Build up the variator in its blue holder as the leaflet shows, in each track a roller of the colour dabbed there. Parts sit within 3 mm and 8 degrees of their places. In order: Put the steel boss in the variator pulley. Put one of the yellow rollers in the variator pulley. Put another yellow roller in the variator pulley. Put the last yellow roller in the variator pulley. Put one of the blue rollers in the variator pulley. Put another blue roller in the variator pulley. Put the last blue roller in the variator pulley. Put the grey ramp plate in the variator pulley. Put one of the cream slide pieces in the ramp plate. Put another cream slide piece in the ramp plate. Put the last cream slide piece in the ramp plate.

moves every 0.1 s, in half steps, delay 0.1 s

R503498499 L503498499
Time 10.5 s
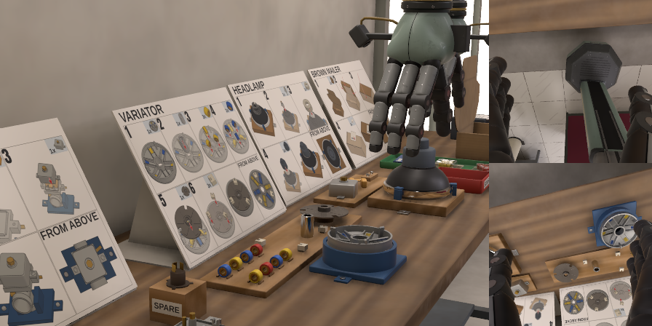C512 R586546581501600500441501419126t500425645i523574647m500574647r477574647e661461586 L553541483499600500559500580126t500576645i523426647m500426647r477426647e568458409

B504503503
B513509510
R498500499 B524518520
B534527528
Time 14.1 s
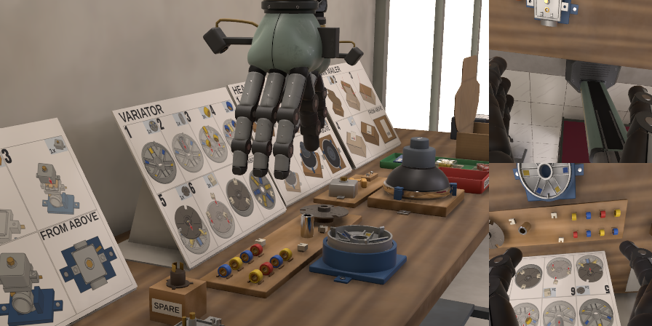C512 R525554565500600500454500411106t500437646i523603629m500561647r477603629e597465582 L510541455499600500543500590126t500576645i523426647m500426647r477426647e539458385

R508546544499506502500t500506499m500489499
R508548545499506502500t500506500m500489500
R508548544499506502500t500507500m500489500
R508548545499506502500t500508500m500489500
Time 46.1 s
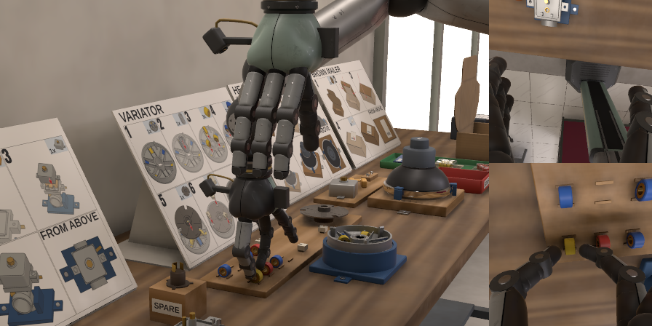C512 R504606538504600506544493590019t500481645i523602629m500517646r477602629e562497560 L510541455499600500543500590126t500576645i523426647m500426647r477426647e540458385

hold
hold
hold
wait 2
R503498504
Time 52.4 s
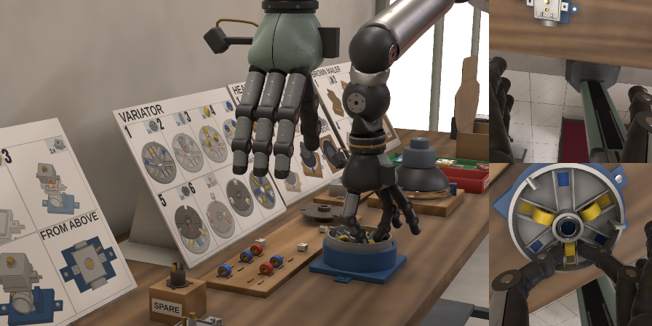C512 R553600559507600505585491553015t500484644i523583643m500516646r477583643e595490598 L511541455499600500543500590126t500576645i523426647m500426647r477426647e539458385

R500490500t500495501
R500476500e503478493
R490462498500496500500e500472487
R471454495500486500500t500500501i500510494m500501500r500510494
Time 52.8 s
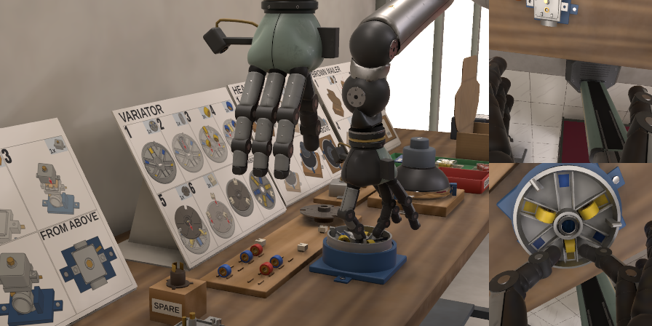C512 R552595559507600505584491554019t500480645i523583643m500516646r477583643e596487597 L510541455499600500543500590126t500576645i523426647m500426647r477426647e539458385

R448460493500476500500t500501500i500513492r500513492
R430474494500470500500t500502500i500512492r500512492
R424490493499466502500i500508494r500508494
R422496492499464502500i500507494r500507494
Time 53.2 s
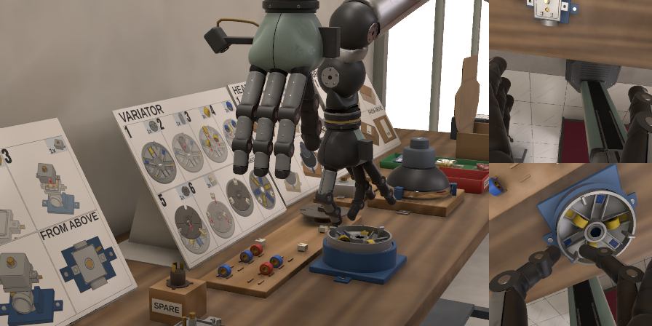C512 R539589558506600506573492568019t500480645i523596635m500517646r477596635e591484592 L511541455499600500543500590126t500576645i523426647m500426647r477426647e540458385

R422502492499466502500i500507494r500507494
R417510492498466504500i500504496r500504496
R426524494499470502500i500503497r500503497
R440538496499478502500
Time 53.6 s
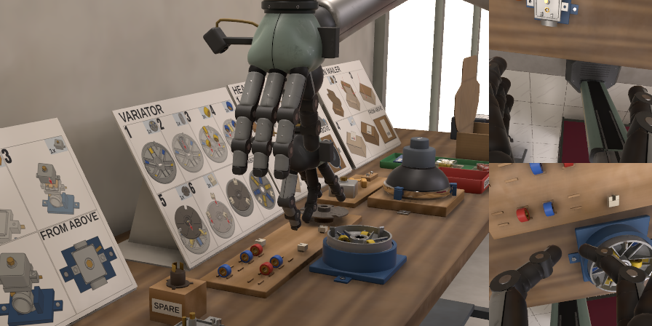C512 R521591556504600506553493584018t500481645i523601631m500517646r477601631e581485583 L510541455499600500543500590126t500576645i523426647m500426647r477426647e540458385

R460542497499486502500
R480532500
R493518501
R500508500
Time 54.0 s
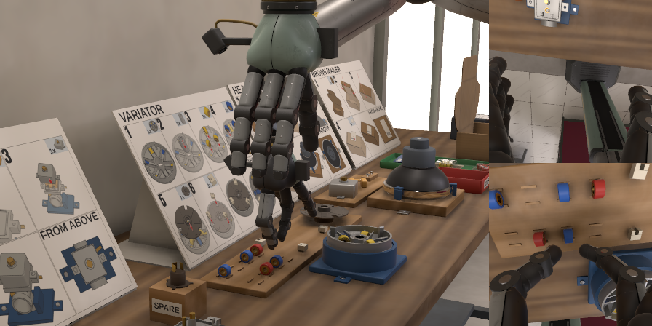C512 R513599556504600506545493589018t500481645i523602629m500517646r477602629e573491576 L510541455499600500543500590126t500576645i523426647m500426647r477426647e540458385

hold
hold
hold
R502514501500498500500
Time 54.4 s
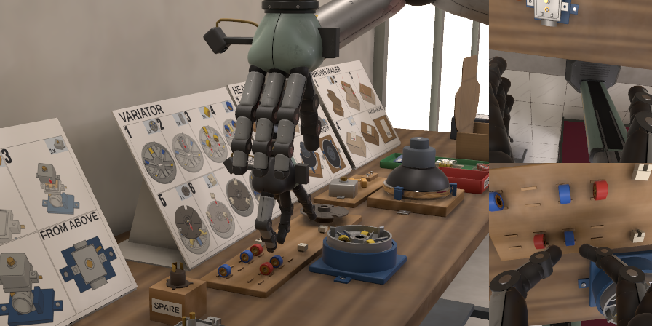C512 R513600556503600506546493589018t500481645i523602629m500517646r477602629e573492576 L510541455499600500543500590126t500576645i523426647m500426647r477426647e540458385

R504528502500496500500
R504530502e492530503
R502524501e495530506
R502512501
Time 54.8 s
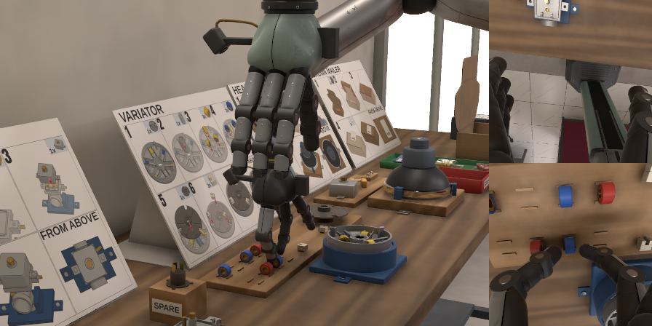C512 R513605556503600506544493590018t500481645i523602629m500517646r477602629e572495577 L510541455499600500543500590126t500576645i523426647m500426647r477426647e540458385

hold
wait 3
Rt500503500m500497500
Rt500505500m500496500
Rt500505500m500496500
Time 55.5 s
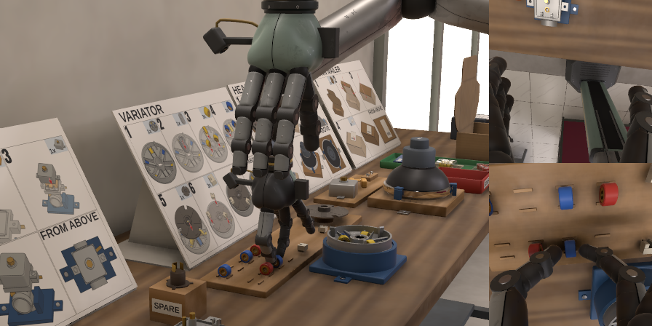C512 R513606556503600506544493590016t500482645i523602629m500516646r477602629e571497577 L510541455499600500543500590126t500576645i523426647m500426647r477426647e540458385

Rt500505500m500495500
Rt500505500m500495500
Rt500501499m500498499
Rt500504498i500497502m500494497r500497502
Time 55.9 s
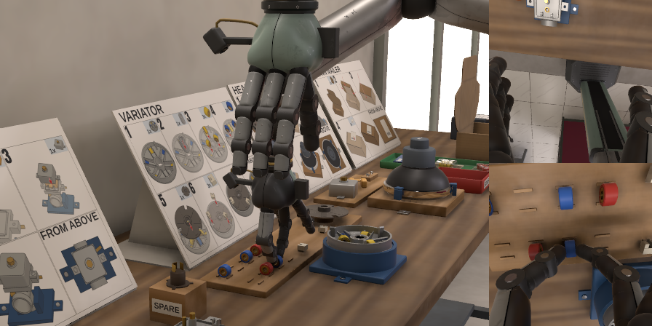C512 R513606556503600506544493590009t500486645i523602629m500513647r477602629e571497577 L510541455499600500543500590126t500576645i523426647m500426647r477426647e540458385

Rt500505497i500494505m500492496r500494505
R504490500t500506498i500494505m500492497r500494505
R504474500i500494505r500494505
R508452502499502502500i500494505r500494505
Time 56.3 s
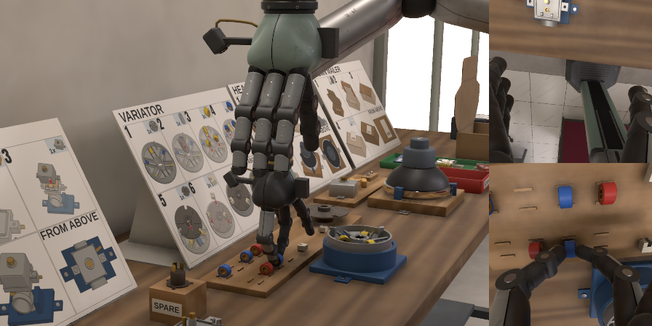C512 R513604556503600506544493590008t500487645i523596635m500512646r477596635e572496577 L510541455499600500543500590126t500576645i523426647m500426647r477426647e540458385

R515432505500508500500i500493505r500493505
R533428515500516500500t500505498i500493504r500493504
R551440524500526500500
R563460530500532500500i500495503r500495503
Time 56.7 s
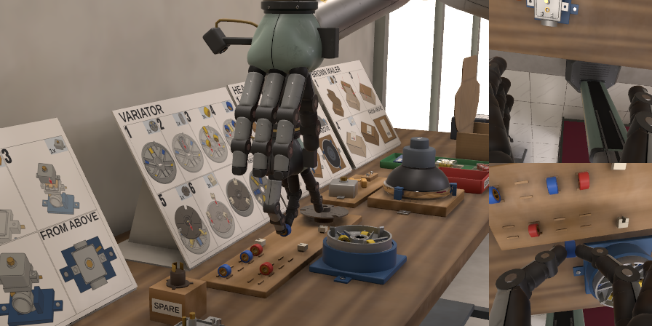C512 R519590559503600506554494584008t500487645i523588640m500512646r477588640e580488583 L510541455499600500543500590126t500576645i523426647m500426647r477426647e540458385

R569478532500536500500i500495503r500495503
R567492531498536499500
R569500532499534497500
R566508529501532498500
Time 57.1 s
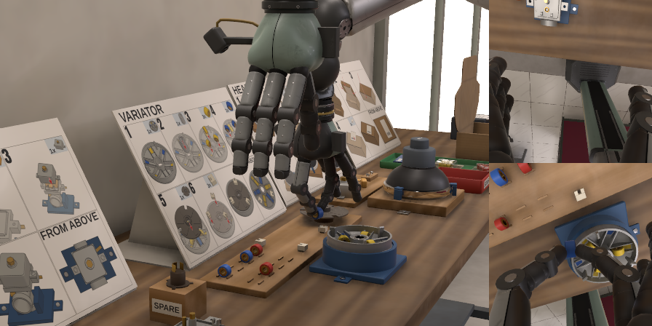C512 R532587565504600504573494569008t500487645i523583643m500512646r477583643e589487592 L511541455499600500543500590126t500576645i523426647m500426647r477426647e540458385

R562514527500528500500
R550516521500520500500
R535516514501510498500
R519512507501504498500
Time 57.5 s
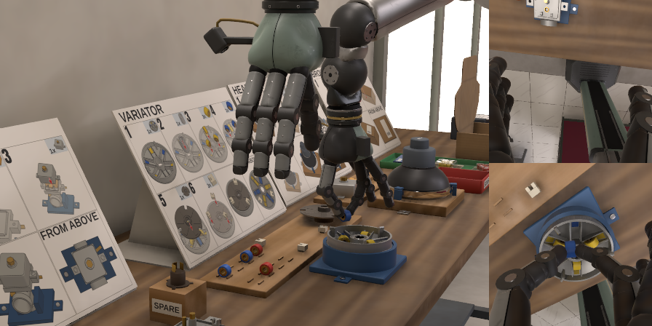C512 R544591570505600504584494554008t500487645i523583643m500512646r477583643e599489600 L511541455499600500543500590126t500576645i523426647m500426647r477426647e540458385

hold
hold
hold
hold
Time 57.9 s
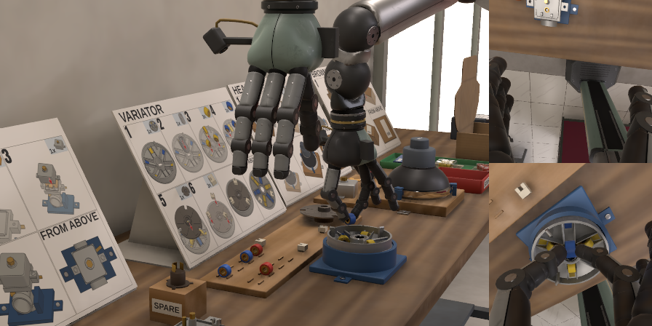C512 R546592570506600504584493553008t500487645i523583643m500512646r477583643e600490601 L510541455499600500543500590126t500576645i523426647m500426647r477426647e540458385

R502512501500502500500
R502524501e488508497
R503528499500502500500
R503526499
